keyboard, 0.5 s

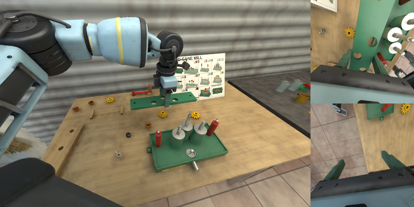R 440 166 159, 0 100 -1, -23 1 97, 110. L 39 282 349, 0 100 0, 22 0 -98, 59. Base. Head 17 41. Camera 474, 0 66 75, 100 0 0

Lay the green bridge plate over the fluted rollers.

L> d76 r22 s23 x10
